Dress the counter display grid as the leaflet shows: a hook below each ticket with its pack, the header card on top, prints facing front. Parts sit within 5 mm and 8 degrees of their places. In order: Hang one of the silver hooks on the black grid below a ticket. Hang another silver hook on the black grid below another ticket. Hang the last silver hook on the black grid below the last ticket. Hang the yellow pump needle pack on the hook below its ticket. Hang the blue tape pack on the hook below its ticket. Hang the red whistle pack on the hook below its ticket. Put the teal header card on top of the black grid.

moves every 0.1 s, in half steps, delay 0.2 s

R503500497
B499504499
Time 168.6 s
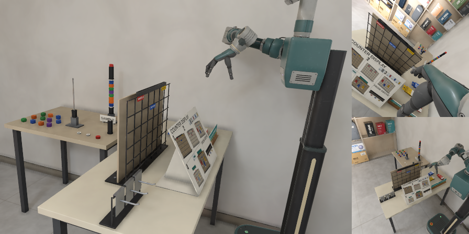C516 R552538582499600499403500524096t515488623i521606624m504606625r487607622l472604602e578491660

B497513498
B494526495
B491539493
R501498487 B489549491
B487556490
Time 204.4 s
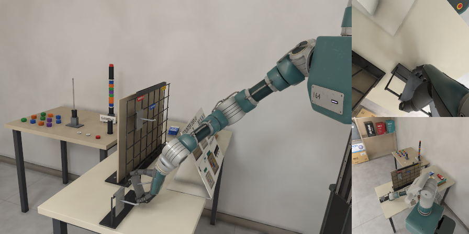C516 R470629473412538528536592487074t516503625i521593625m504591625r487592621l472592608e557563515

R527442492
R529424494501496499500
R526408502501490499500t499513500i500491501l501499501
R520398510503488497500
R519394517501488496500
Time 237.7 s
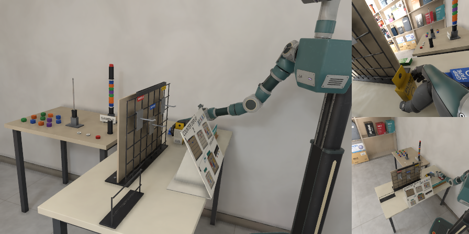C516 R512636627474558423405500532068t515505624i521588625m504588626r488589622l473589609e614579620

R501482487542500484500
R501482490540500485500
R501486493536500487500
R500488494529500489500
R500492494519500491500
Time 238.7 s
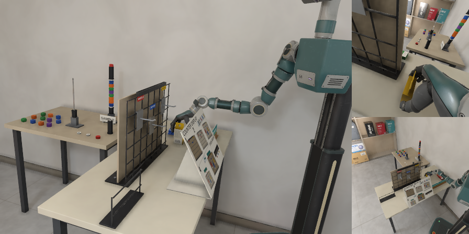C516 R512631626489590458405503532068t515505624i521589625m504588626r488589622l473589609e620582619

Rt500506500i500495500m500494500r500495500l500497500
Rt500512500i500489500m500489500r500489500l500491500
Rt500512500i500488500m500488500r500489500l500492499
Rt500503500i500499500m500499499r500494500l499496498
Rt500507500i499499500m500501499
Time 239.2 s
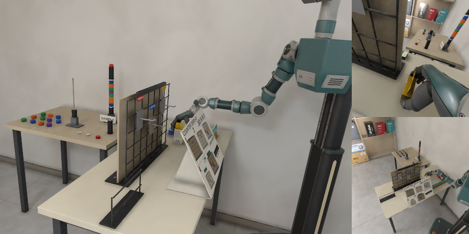C516 R512632626488590459405502532052t515513624i521580626m504580626r488579622l473579610e620582619

Rt500513499i499497500m500499499
R503488497t500513498i500494499m500497499
R503470497t501514498i500491499m500493499r500499500l500499500
R503454503503506500500i500490499m500492499r500497500l500497500
R503444511503514500500e501504490
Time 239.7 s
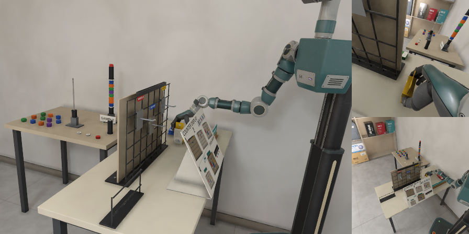C516 R512629626488590459405502532050t515516624i521581625m504582625r488577622l472579609e621582619

R505448521503528503500
R506460535504542504500
R509470546504552504500e507510474
R508470551503556503500e507504490
R510468555503556503500e504500501
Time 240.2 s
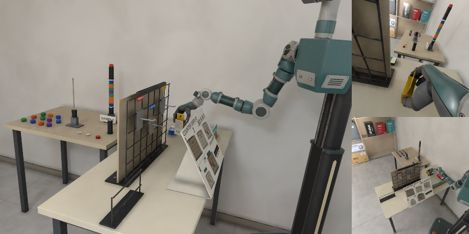C516 R512617634475591467419499559050t516515624i521581625m504581625r488575622l472576609e623585613

R513468555502554504500e497500497
R514466553502554504500e491498498
R514464550500556503500e484496496
R514462550500556503500e478492504
R518464549500556503500e472492499
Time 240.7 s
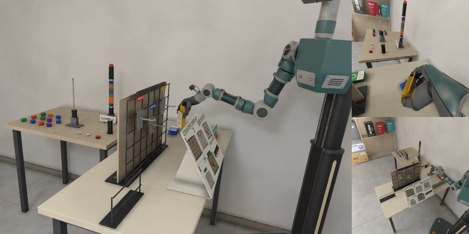C516 R514609650461591486459496591050t516515624i521581625m504581625r488575622l472576609e622585612

R519462547500556503500e466488499
R519462542499554501500e464484507
R519462542499554501500e456480506
R520462540497556500500t499514498m501494499e449478494
R522458536497556500500e443474491
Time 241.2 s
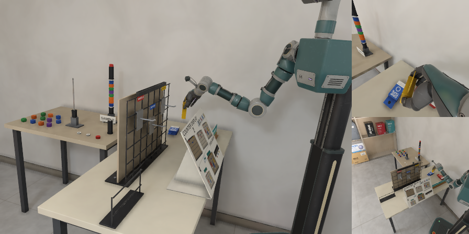C516 R519599664457590507510497599050t516515624i521581625m504581625r488575622l472576609e614581613

R523458531497556500500
R523460529497552500500
R521464524499548499500e444466490
R519470517499540499500e453470492
R515478511499528499500e469476499
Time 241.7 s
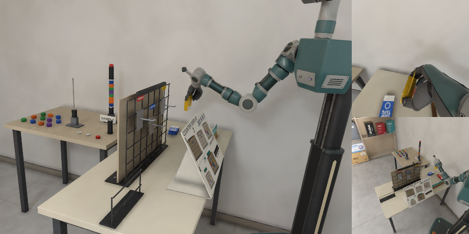C516 R524589673465590525556498583050t514515624i521581625m504581625r488575622l472576609e600574610

R510486507500516500500t502514498m500494499
hold
hold
hold
B499502504
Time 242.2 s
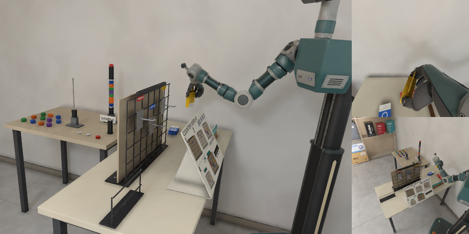C516 R526586675470591529567499574050t515515624i521581625m504581625r488575622l472576609e595571610

B497507515
B494514531
B491521546
B488527558
B486531566
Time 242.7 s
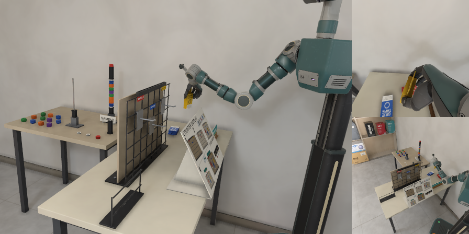C516 R520586659467591526561499580050t515515624i521581625m504581625r488575622l472576609e594571598

B485532570
B485531569
B486529564
B488525556
R501498501 B491519544
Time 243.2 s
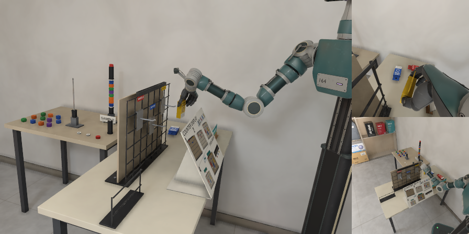C516 R510586603462591518539498592050t515515624i521581625m504581625r488575622l472576609e597571564

B494513530
B498506513
hold
hold
hold
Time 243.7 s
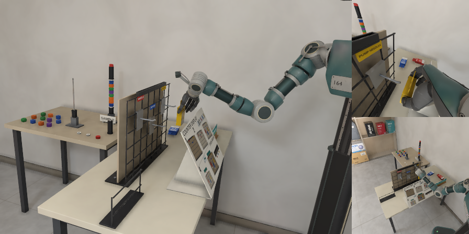C516 R510586582460591514530498595050t515515624i521581625m504581625r488575622l472576609e600571552

hold
hold
hold
hold
hold
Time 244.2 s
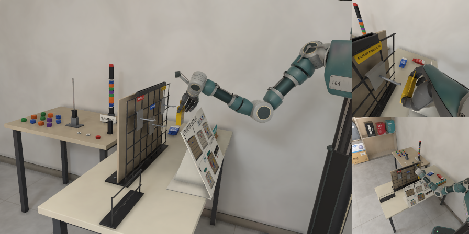C516 R510586582460591514530498595050t515515624i521581625m504581625r488575622l472576609e600571552

hold
R493508499497500500500
R480518498
R476520500497500500500
R479516502496500499500
R482510505497500500500
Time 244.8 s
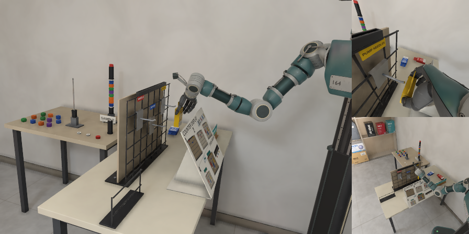C516 R506590582460591512530500595050t515515624i521581625m504581625r488575622l472576609e598569552

R485508505
R485506505
R483504506
R479502508
R478500510
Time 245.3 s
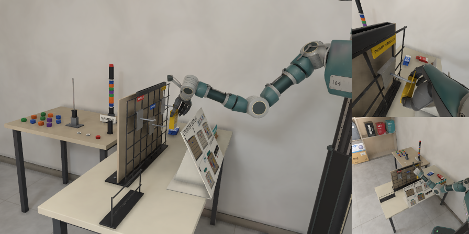C516 R500592584461591511530501595050t515515624i521581625m504581625r488575622l472576609e594565553

R482502508
R487502505
R496500502
hold
hold
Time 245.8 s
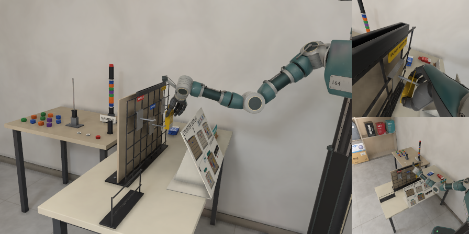C516 R495593585461591511530501596050t515515624i521581625m504581625r488575622l472576609e590561554

R503498500t501511499i500494500m499496500
Rt500504500i500498500m500499500
Rt500499500i500501500m501500500r500501500l500501500
Rt500499500i500501500m501501500r500502500l500502500
Rt500499500i500502500m500502500r500503500l500503500
Rt500498500i500502500m500503500r500503500l500503500
Rt500493500i500505500m500505500r500507500l500507500
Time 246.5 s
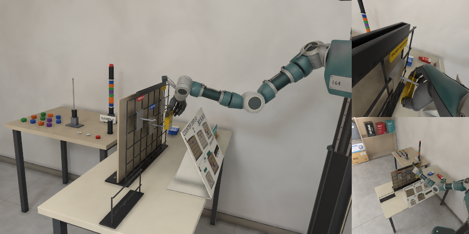C516 R495594585460591511530501596054t515513625i521582626m505582626r488576622l472578609e590561554

Rt500490500i500508500m500508500r500514500l501512500
Ri500505500m500505500l501509500
Rt500496500
R504494498t500499500l500502499
R510476495
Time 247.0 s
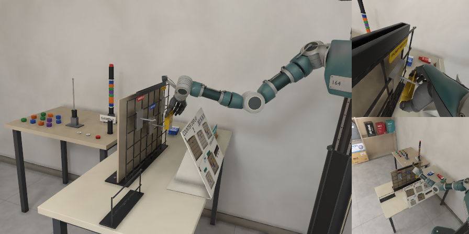C516 R495594585460591511530501596071t515503625i521590626m504590626r488590622l473591609e590561554

R517452494
R522426493
R524412497500496500500
R526428510499478501500
R529454524499458501500
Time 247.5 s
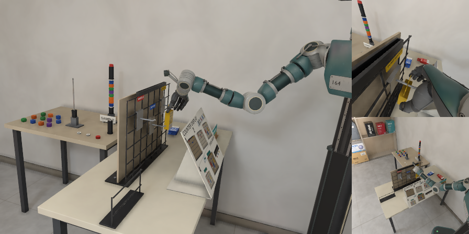C516 R498582584460591511529501596072t515503625i521590626m504590626r488591622l473589609e590561552

R534476534500446500500
R533486538503442503500e548544560
R531498537506442503500
R532504540510442504500
R533510541516444504500
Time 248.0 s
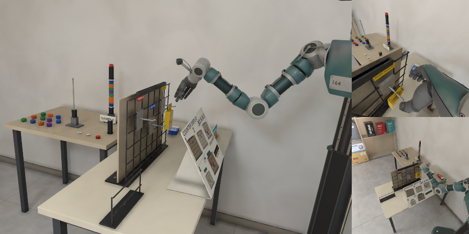C516 R505573592458591493487502599072t515503625i521590626m504590626r488591622l473589609e602573565

R533516544519446503500
R533526547524448503500
R533536549530450503500
R534546552535454500500
R534556552540460498500e582500580
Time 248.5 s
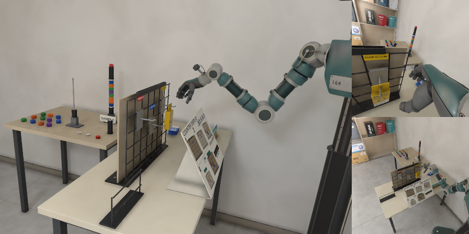C516 R514578604462592488441485579072t515503625i521590626m504590626r488591622l473589609e621580584

R529562551541468497500
R526560545538474494500
R519548533529482494500
R511532521520490496500
R508516510510496498500
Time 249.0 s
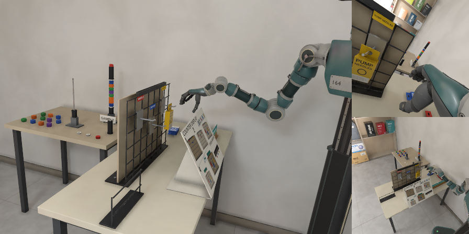C516 R521594619466594509419466547072t515503625i521590626m504590626r488591622l473589609e638579600

hold
hold
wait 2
R501498499
R500498500
hold
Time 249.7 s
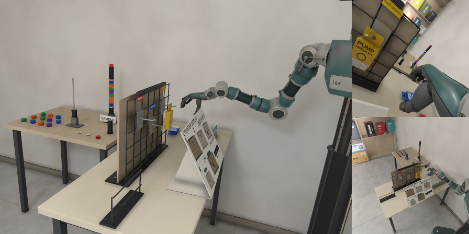C516 R522597621467593514417464543072t515503625i521590626m504590626r488591622l473589609e640579601

hold
hold
B501497500
B502490500
B504481501
B505471502
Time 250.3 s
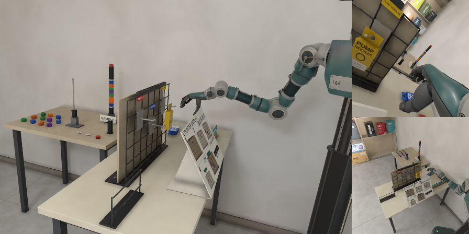C516 R521596622467593514417464543072t515503625i521590626m504590626r488591622l473589609e638579602

B507464502
B508460502
B508459502
B507462502
B506467502
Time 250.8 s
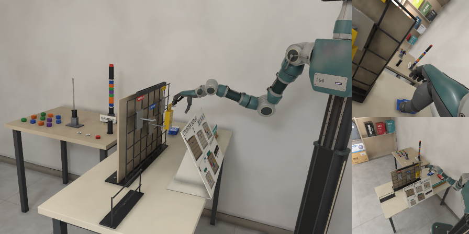C516 R507597636467593514417464542072t515503625i521590626m504590626r488591622l473589609e624579616

B505475501
B504484501
hold
hold
hold
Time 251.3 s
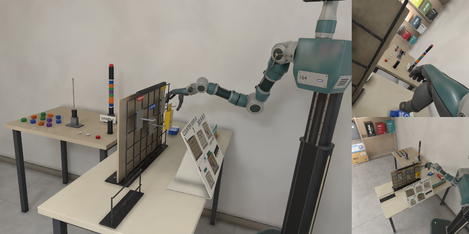C516 R498597644467593513416464542072t515503625i521590626m504590626r488591622l473589609e616579624

hold
hold
hold
hold
hold
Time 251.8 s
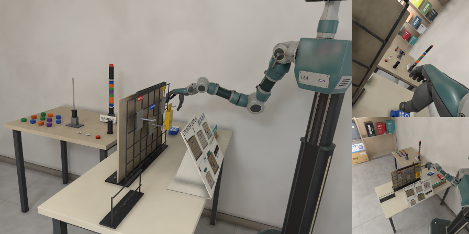C516 R498597643467593513416464542072t515503625i521590626m504590626r488591622l473589609e616579624

hold
hold
R506514508510498498500
R509532519520494493500
R513552531531492487500
R512564538539492484500
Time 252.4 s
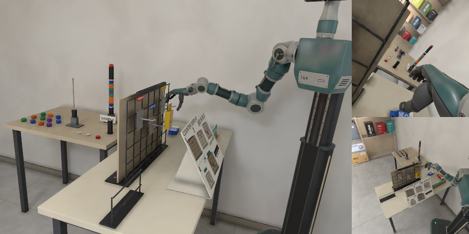C516 R499599645468593518415463539072t515503625i521590626m504590626r488591622l473589609e617578625

R512572540543494480500
R510572539546496477500
R506568535544498472500
R504568534541502470500
R500560533540504468500
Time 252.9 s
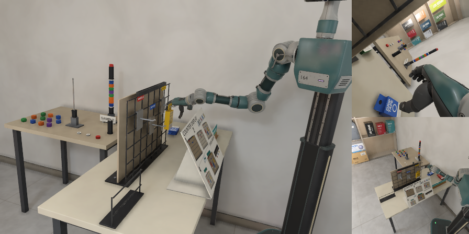C516 R502617656483585550407470520072t515503625i521590626m504590626r488591622l473589609e615578625

R500554527538504467500
R498540523534506469500
R498528517528506472500
R498516511519506479500
R500510506512504487500
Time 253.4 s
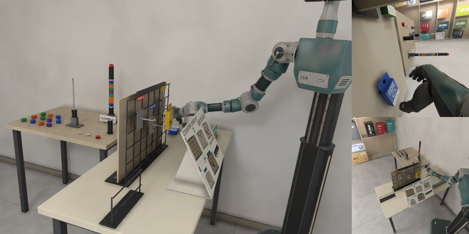C516 R503631664508565576402493517072t515503625i521590626m504590626r488591622l473589609e601577619

hold
hold
R503496500500500500500
hold
R503502500t500501500i500498500m500498500r500498500l499501500
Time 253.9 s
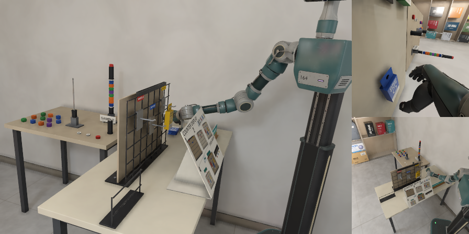C516 R503633666515557580402500518072t515503625i521590626m504590626r488591622l473589609e598576618

R504524504t500502500i500499500m500499500
R506544508t500507500i500497500m500498499
R506550508t500499500i500501500m500500499
R505546507499502499500t500504500i500497500m500498500l500501500
R504540504t500499500i500501500m500500501
